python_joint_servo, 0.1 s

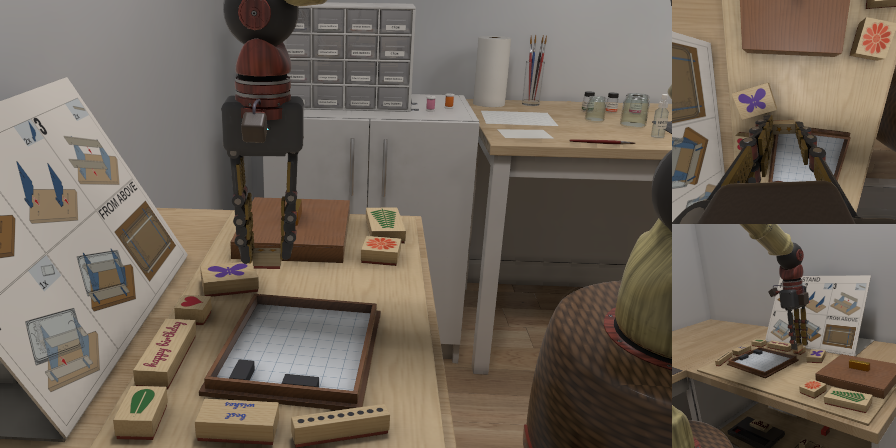R joints -1 7 20 101 -1 53 84, 553 10 889, 1 -1 -100, -99 -13 0, 34. Torso joints 47. Camera 388 786 1216, 9 -93 -36, -99 -11 1
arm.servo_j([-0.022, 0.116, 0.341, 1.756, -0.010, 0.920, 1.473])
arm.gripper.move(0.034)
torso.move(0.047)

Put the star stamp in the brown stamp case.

arm.servo_j([-0.117, 0.070, 0.351, 1.806, -0.001, 0.916, 1.606])
arm.gripper.move(0.026)
